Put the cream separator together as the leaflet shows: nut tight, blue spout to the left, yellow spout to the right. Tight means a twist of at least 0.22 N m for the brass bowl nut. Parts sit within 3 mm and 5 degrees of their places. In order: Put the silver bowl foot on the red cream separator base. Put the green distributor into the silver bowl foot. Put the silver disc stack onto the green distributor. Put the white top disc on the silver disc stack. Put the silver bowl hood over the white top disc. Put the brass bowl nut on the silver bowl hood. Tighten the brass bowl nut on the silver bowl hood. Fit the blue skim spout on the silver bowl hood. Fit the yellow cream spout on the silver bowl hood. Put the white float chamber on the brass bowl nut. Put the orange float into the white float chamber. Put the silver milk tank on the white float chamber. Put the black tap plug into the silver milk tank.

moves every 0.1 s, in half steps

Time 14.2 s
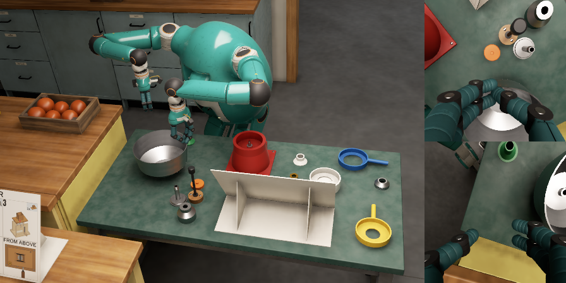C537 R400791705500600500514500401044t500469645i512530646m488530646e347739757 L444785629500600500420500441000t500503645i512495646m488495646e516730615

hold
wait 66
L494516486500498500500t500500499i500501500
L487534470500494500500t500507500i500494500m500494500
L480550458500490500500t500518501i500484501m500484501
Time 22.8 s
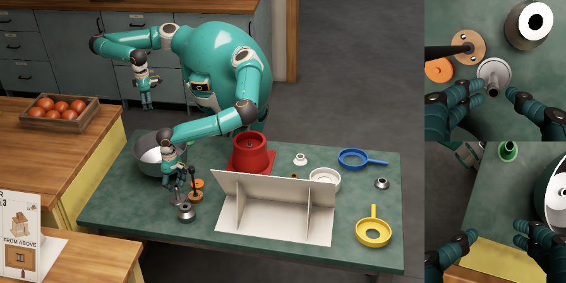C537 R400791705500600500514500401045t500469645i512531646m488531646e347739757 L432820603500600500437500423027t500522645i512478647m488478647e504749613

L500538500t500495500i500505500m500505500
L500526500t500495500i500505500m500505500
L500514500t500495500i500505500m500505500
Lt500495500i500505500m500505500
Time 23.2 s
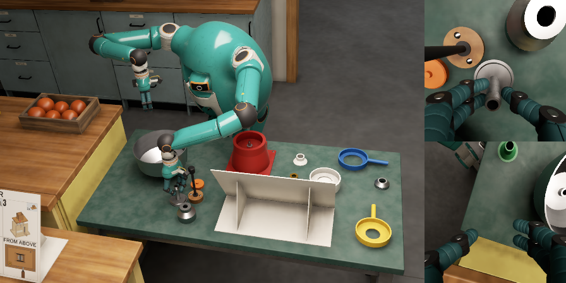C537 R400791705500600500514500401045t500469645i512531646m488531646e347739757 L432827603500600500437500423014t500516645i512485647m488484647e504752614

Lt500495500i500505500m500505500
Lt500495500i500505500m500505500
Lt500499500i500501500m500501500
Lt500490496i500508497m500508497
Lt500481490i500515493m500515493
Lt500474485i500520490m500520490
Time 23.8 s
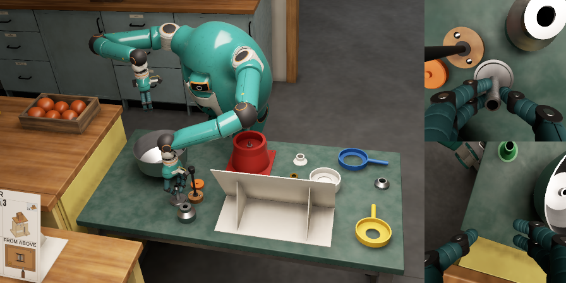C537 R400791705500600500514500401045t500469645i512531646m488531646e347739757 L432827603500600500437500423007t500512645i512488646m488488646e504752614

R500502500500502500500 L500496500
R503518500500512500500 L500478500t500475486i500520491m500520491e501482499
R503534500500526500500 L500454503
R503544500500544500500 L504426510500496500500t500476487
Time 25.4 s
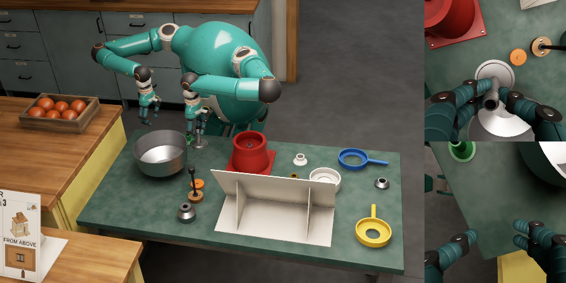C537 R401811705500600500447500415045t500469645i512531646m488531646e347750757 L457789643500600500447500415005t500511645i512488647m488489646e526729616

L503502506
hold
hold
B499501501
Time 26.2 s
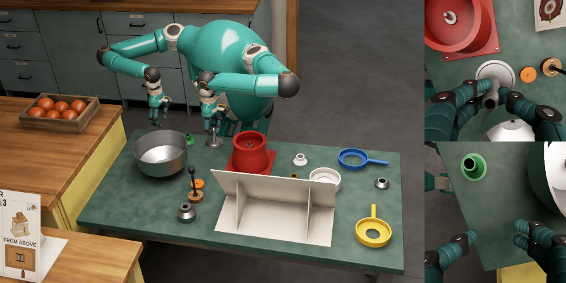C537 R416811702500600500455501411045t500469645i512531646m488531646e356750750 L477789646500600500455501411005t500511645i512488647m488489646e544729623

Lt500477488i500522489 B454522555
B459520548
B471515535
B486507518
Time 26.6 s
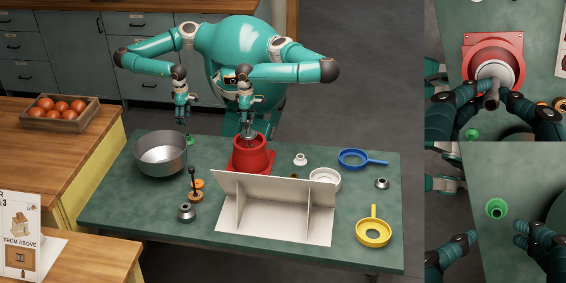C537 R440810701500600500467500405045t500469645i512531646m488531646e375750740 L509789654499600500467500406005t500511645i512488647m488489646e580729641

hold
hold
hold
hold
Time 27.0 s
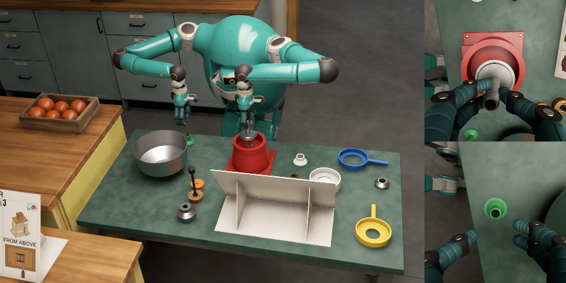C537 R439811700500600500467500405045t500469645i512531646m488531646e375750739 L507789653500600500467500406005t500511645i512488647m488489646e581729642

hold
hold
hold
L499510499503500497500
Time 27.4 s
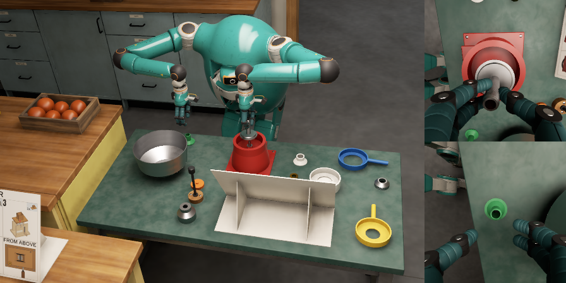C537 R439810700500600500467500405045t500469645i512531646m488531646e375750739 L507789653500600500467500406005t500511645i512488647m488489646e581729642

L500522500506500497500
L500528500506500497500
L499526499506500497500
L499524499
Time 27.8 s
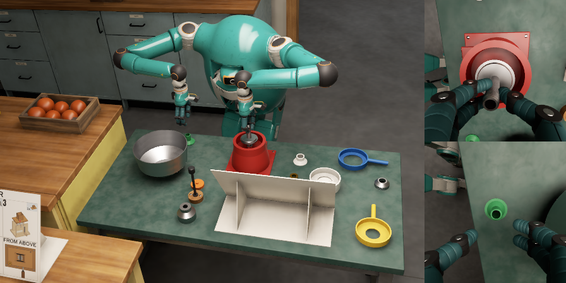C537 R439810701500600500467500405045t500469645i512531646m488531646e375750739 L507795653503600505467505406005t500511645i512488647m488489646e580732640

L500526500
L501526501
L500524500
L500520500
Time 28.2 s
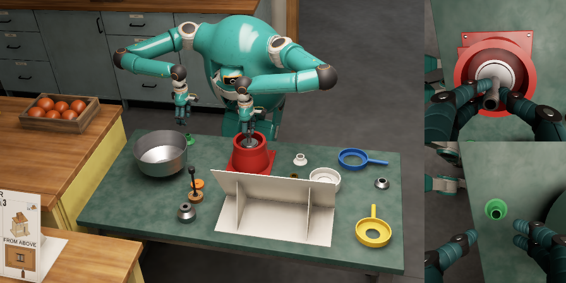C537 R439810701500600500467500405045t500469645i512531646m488531646e375750739 L507802653503600505467506406005t500511645i512488647m488489646e579735640

L500516500
L500508500
hold
hold
R503520500t500505500i500496500m500496500 Lt500488495i500511495m500510496
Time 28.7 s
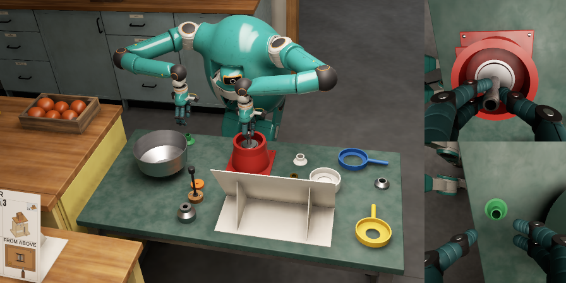C537 R439810701500600500467500405045t500469645i512531646m488531646e375750739 L507803653503600505467505406005t500511645i512488646m488489646e579736640

R504542499 Lt500501500i500501500m500501500
R503560497i500496500m500496500 Lt500501500i500499500m500499500
R501570499t500504500i500496500m500496500 L500496500t500502500i500498500m500497500
R500570500t500504500i500496500m500496500 L500480500t500503500i500497500m500496500
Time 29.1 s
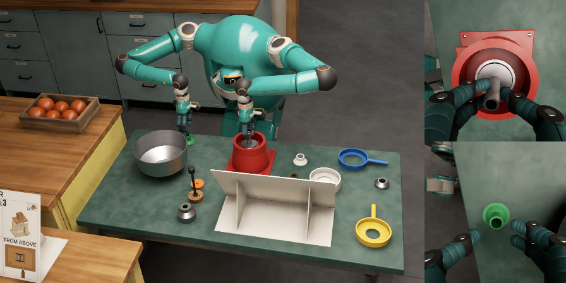C537 R440823700500600501467501405036t500474645i512527646m488527646e376758739 L507803653503600505467506406010t500514645i512486647m488487647e579736640

R500562500t500504500i500496500m500496500 L500464500t500508500i500492500m500491500
R500546500t500504500i500496500m500496500 L500456500t500517500i500483499m500482500
R500530500t500504500i500496500m500496500 L500462500t500523500i500477500m500477500
R500516500t500504500i500496500m500496500 L500478500t500527500i500474500m500474500
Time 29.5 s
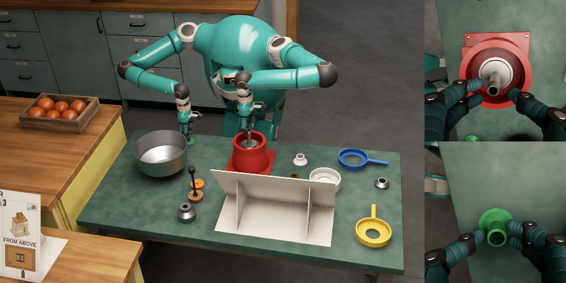C537 R440833700500600501467501405028t500478645i512523646m488523646e377764740 L507795653502600505467505406031t500524646i512476647m488476647e580733640

Rt500504500i500496500m500496500 Lt500522500i500479500m500479500
Rt500504500i500496500m500496500
Rt500504500i500496500m500496500
Rt500502500i500496500m500499500 Lt500502500
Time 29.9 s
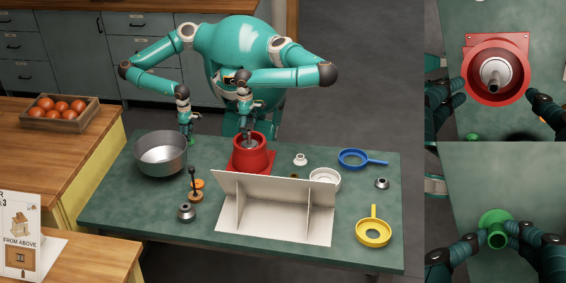C537 R440834700500600500467500405019t500482645i512518646m488519646e377765740 L507793653503600505467505406080t500549646i512452647m488452647e580732640

Rt500499500i500496500m500501500
R500496500t500501500i500501500m500499500 L501498496
R500482500t500511496i500494498m500491498 L505490477500502500500
R503462500t500520492i500488495m500485495 L511482457500504500500
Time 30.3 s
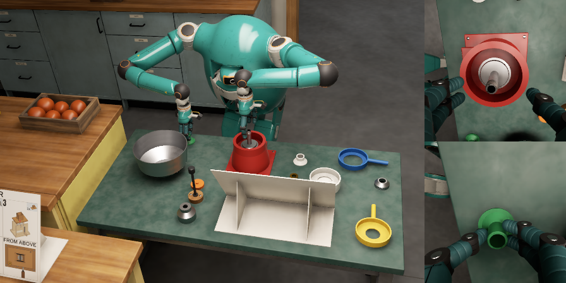C537 R440832700500600500467500405018t500483645i512517646m488519647e377764740 L508793651503600505466505406081t500550646i512451647m488452647e580732641

R508436497500502500500t500516493i500488496m500487496e498460487 L518472433500508500500
R514416494500506500500t500517492i500487495m500486494e501448479 L520466416499514501500
R521404493500508500500i500486495m500485494 L522462406497518500500
R527402493500508500500t500518491i500485494m500484493 L523462405497520500500
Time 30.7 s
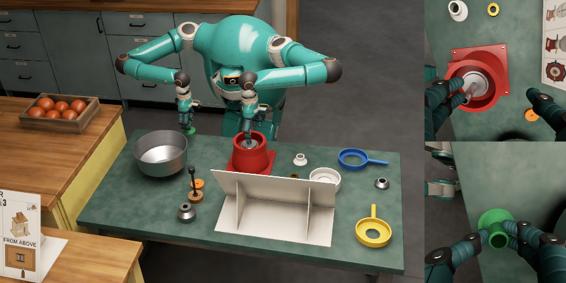C537 R443815699500600500464500407015t500485645i512516646m488518646e378754736 L512786634503600504457505410081t500550646i512451647m488452647e584730643

R530400490500508500500t500519490i500484493m500483493 L522462406497520503500e503488503
R531402488503508500500t500522489i500482493m500481493 L523462408497522503500e497488500
R534406488501508499500t500523488i500481492m500480492 L524462406497522500500e486492494
R532412490500506500500 L523464405497522500500
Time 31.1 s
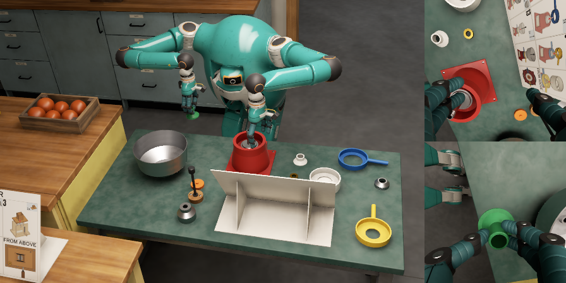C537 R449794697500600500458500409014t500486644i512516646m488518646e382742728 L517777613501600503443503418081t500550646i512451647m488452647e583728643

R525430491500504500500 L522466406496522501500
R518452493 L522468406496520501500
R508474497500502500500 L522470406497518500500
L520476411497514500500
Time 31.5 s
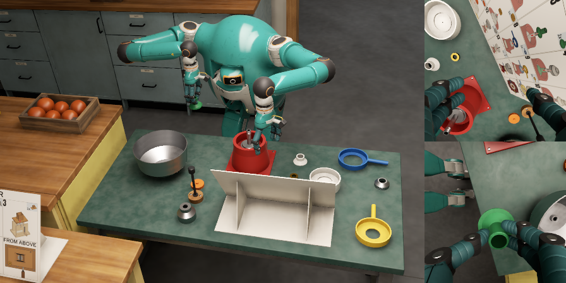C537 R454782695500600500456500410014t500486644i512516646m488518646e386735724 L522770592500600501432501427081t500550646i512451647m488452647e575728640

L516490432497510500500
R500502500 L511500455497506500500
L505504477
hold
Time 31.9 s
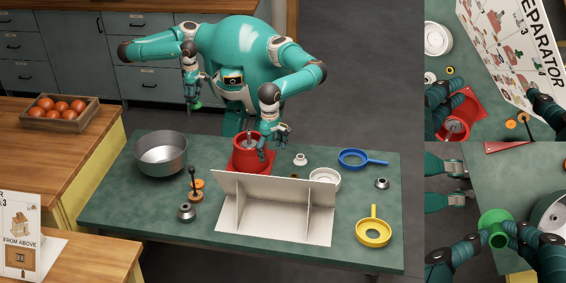C537 R453782695500600500456500410014t500486644i512516646m488518646e386735724 L525769581500600500428500431081t500550646i512451647m488452647e569728638

hold
L500500500500500500500
hold
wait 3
L497500500
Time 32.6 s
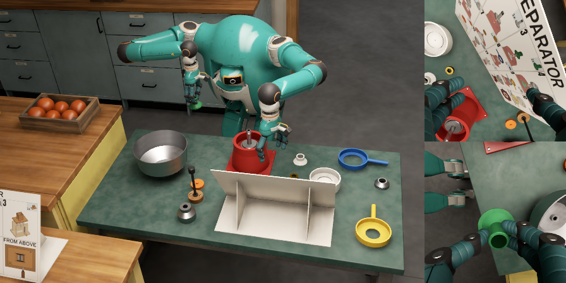C537 R453782696500600500456500410014t500486644i512516646m488518646e386735724 L525769581500600500428500431081t500550646i512451647m488452647e569728638

hold
L499500499
hold
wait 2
B501500503
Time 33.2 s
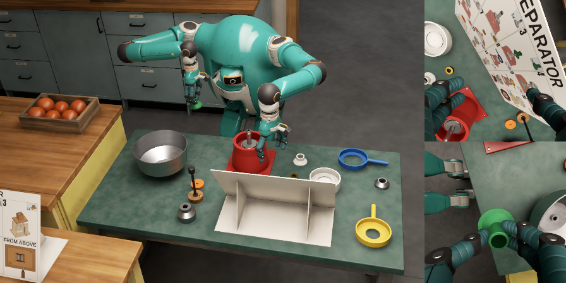C537 R453782695500600500456500410014t500486644i512516646m488518646e386735724 L524769581500600500428500431081t500550646i512451647m488452647e569728638

B503501512
B506503525
B508504537
B511506549
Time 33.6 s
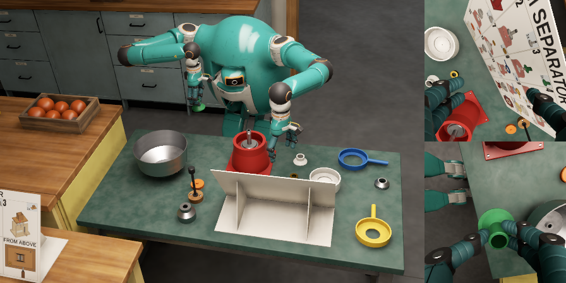C537 R458782689500600500462500407014t500486644i512516646m488518646e388735713 L536769580500600500433500426081t500550646i512451647m488452647e577728640

B513507558
B514508566
B515509571
B516509574
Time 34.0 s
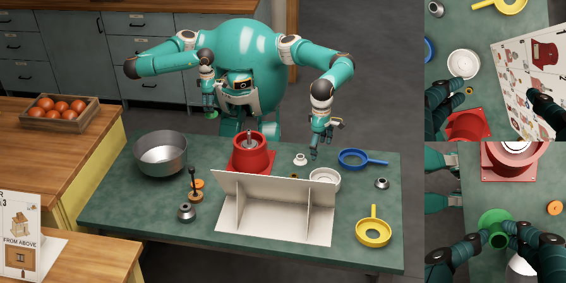C537 R470782676500600500478500402014t500486644i512516646m488518646e400735683 L566769581500600500446500416081t500550646i512451647m488452647e599728648

B516509574
B516509572
B515508569
B513507562
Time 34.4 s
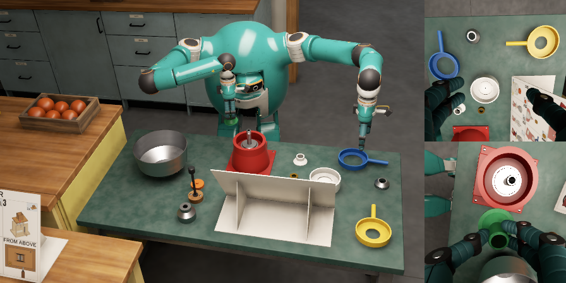C537 R493782660500600500503500400014t500486644i512516646m488518646e420735653 L609769592500600500469500405081t500550646i512451647m488452647e622728663

B512506553
L499498501 B510505543
B507504531
B504502518
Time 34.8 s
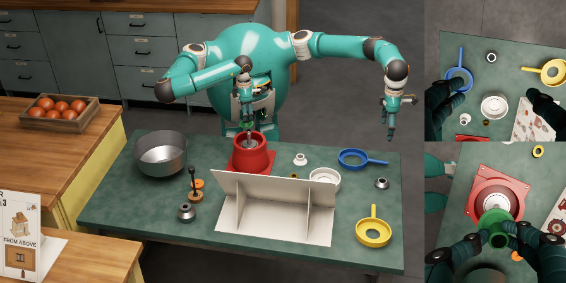C537 R507782654500600500517500401014t500486644i512516646m488518646e435735637 L631769602500600500482500402081t500550646i512451647m488452647e634728675

hold
hold
hold
hold
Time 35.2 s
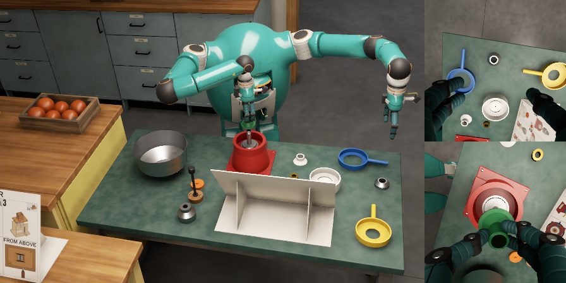C537 R507782654500600500518500402014t500486644i512516646m488518646e436735636 L632769604500600500483500401081t500550646i512451647m488452647e634728676

Rt500522489m500479491
hold
hold
R501514501497500503500
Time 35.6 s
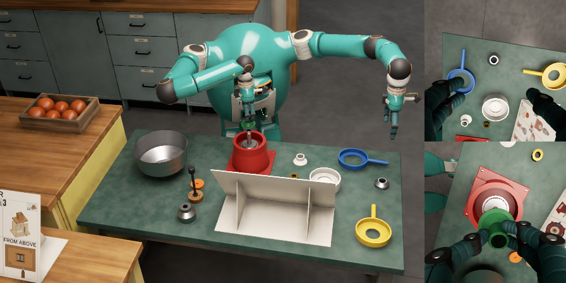C537 R507783654500600500518500402014t500485644i512516646m488517646e436735636 L632769604500600500483500401081t500550646i512451647m488452647e635728676

R503528503494500503500
R501532504493500504500
R501532504496500504500
R501532501497500503500
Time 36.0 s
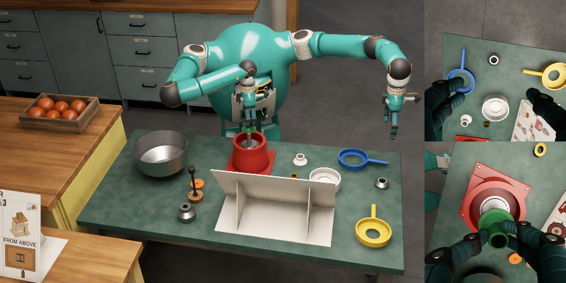C537 R508790654497600496518497402014t500485644i512515646m488517646e439738635 L632769604500600500483500401081t500550646i512451647m488452647e635728676

R500534500
R500536500
R500538500
R500536500
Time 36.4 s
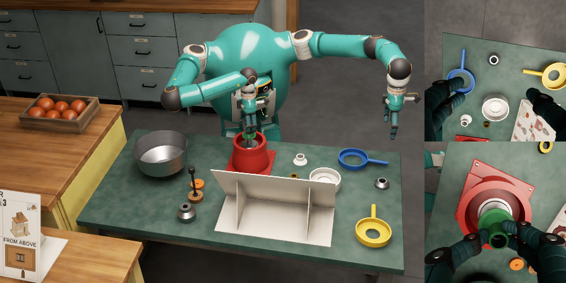C537 R508798654496600495518496402014t500485644i512515646m488517646e439743635 L632769604500600500483500401081t500550646i512451647m488452647e635728676

R500536500
R500536500
R500536500
R500530500
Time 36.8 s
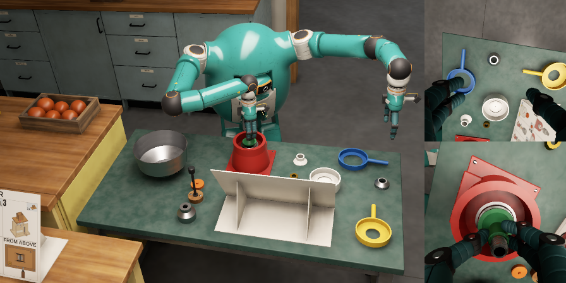C537 R508806655497600495518496402014t500485644i512515646m488517646e439748635 L632769604500600500483500401081t500550646i512451647m488452647e635728676

R500522500
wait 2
R500504500
hold
R500502500t500517493i500486494m500484494 L500504500
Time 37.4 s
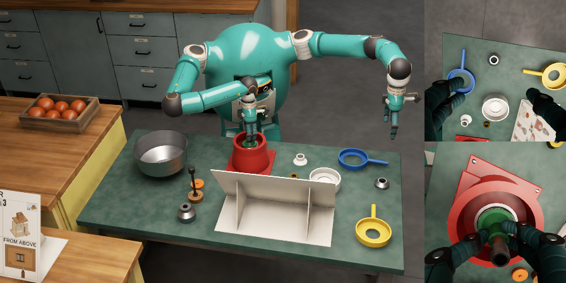C537 R508807655497600495518496402014t500485644i512515646m488517646e439749635 L632769604500600500483500401081t500550646i512451647m488452647e635728676

Rt500506498i500495498m500494498 L500524500
R500500500t500499500i500501500m500501500 L501550501500498500500
Rt500498500i500502500m500502500 L504578504500494500500
R500496500t500497500i500503500m500503500 L504594504500490500500
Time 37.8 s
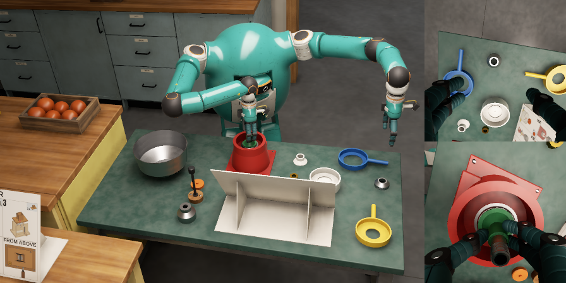C537 R508807655497600495518496402018t500483645i512517646m488519646e439749635 L633779604500600500485500401081t500550646i512451647m488452647e637733677

R500482500t500496500i500504500m500504500 L504602504500490500500
R500462500t500486500i500513500m500512500 L501604504500490500500
R499448499t500479500i500520500m500519500 L501606504500488500500
R491442492t500480500i500519500m500517500 L501606504500488500500
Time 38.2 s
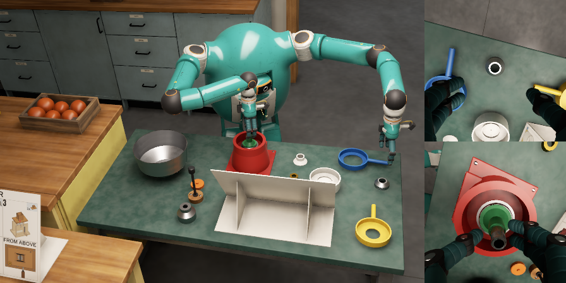C537 R508800654497600495518496402040t500472645i512528646m488529647e439745635 L633802605500600501494501400081t500550646i512451647m488452647e639742679

R474448472t500487500 L503602503497490500500
R454456450500502500500i500506500 L503596503497492500500
R441468434501502499500 L500576503500494500500
R436476426501504499500 L499554501
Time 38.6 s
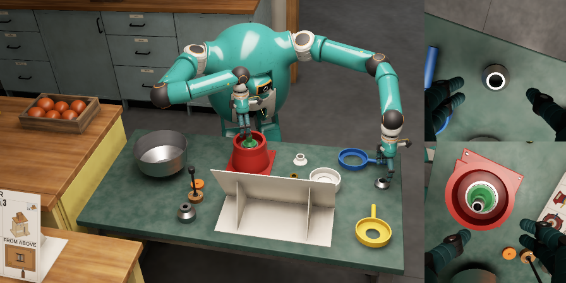C537 R499790645497600496517496402064t500459645i512540646m488540646e427739639 L634822605500600500501500400081t500550646i512451647m488452647e639750678

R433482423m500501500 L500528500500498500500
R431484424501504501500
R431486424503506500500
R431490422501506499500e455490529
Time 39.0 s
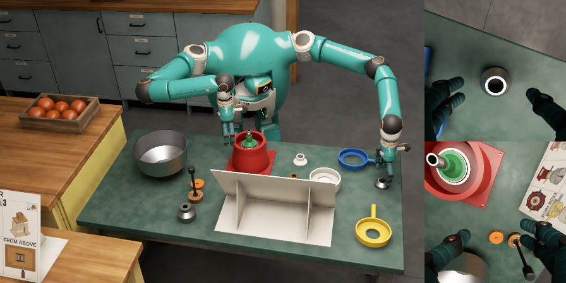C537 R484786628498600497513498401064t500459645i512540646m488540646e414738646 L634826605500600500502500400081t500550646i512451647m488452647e638752678

R431492422e463490526
R431492422500504500500
R433496423501506499500 L500500500
R433504423501506499500
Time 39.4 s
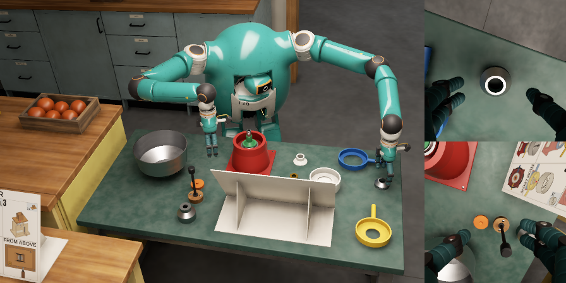C537 R469785610499600499510499400064t500459645i512540646m488540646e407737650 L634826605500600500502500400081t500550646i512451647m488452647e638752678

R431508422499506499500
R433516423500506500500
R436530429500504500500
R441542431500504500500
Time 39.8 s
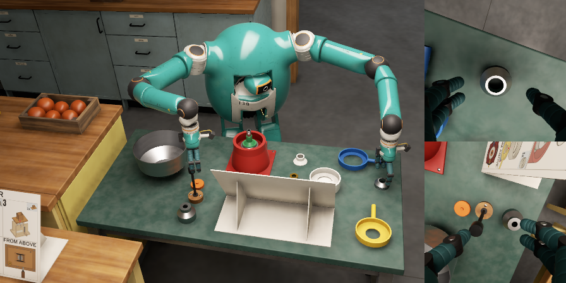C537 R454789594499600500506500400065t500459645i512540646m488540646e407739650 L634826605500600500502500400081t500550646i512451647m488452647e638752678

R447558437500504500500
R456574448500504500500
R467586462499504499500e510532490
R480588475e508532494
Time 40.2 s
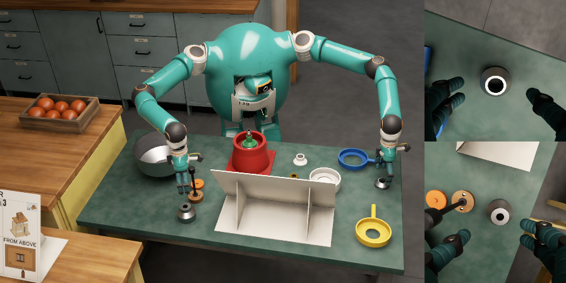C537 R444804582500600500503500400065t500459645i512540646m488540646e410746648 L634826605500600500502500400081t500550646i512451647m488452647e638752678

R490572487499502501500
R496552496
R497530500
hold
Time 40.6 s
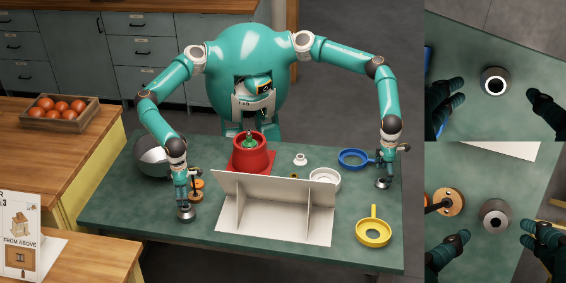C537 R442816580500600500502500400065t500459645i512540646m488540646e411751647 L634826605500600500502500400081t500550646i512451647m488452647e638752678

hold
hold
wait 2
L497516497t500491500i500508500m500508500
L496532496t500487500i500512500m500511500
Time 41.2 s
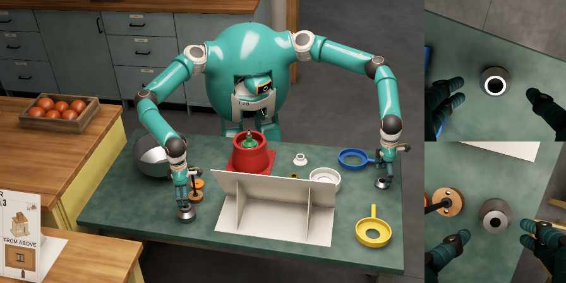C537 R442816580500600500502500400065t500459645i512540646m488540646e411751647 L634827605500600500502500400079t500549646i512452647m488453647e638753678

L496544496i500512500m500511500
L499544499t500493500i500512500m500512500
L497536500t500489500i500512500m500512500
L500524500t500498500i500501500m500501500
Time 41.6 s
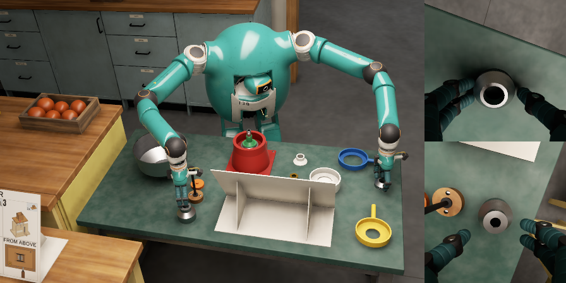C537 R442816580500600500502500400065t500459645i512540646m488540646e411751647 L633836605500600500502500400052t500536646i512467647m488467647e636757676

Lt500492498i500505499m500505499
L500504500t500482495i500512497m500512497
Lt500473491i500521494m500521494
Li500521494m500521494
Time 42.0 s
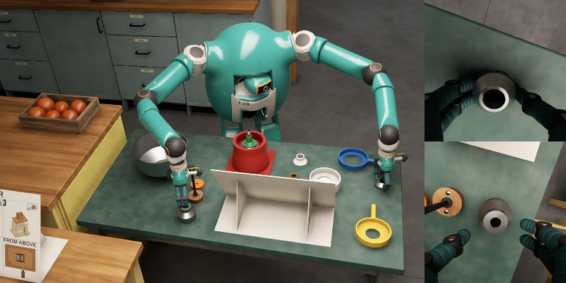C537 R442816580500600500502500400065t500459645i512540646m488540646e411751647 L633837605500600500502500400048t500532645i512468646m488467646e636758676

Lt500473491i500523494m500523494
hold
hold
L496484501
L486468506
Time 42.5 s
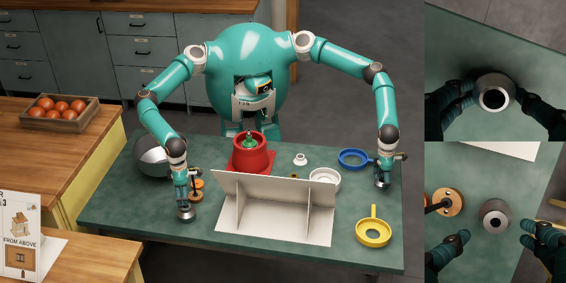C537 R442816580500600500502500400065t500459645i512540646m488540646e411751647 L632835605500600500502500400047t500532645i512468646m488468646e636758676

L461454515
R500500500 L434450525500498500500e517462517
L417450531500496500500
L411454533
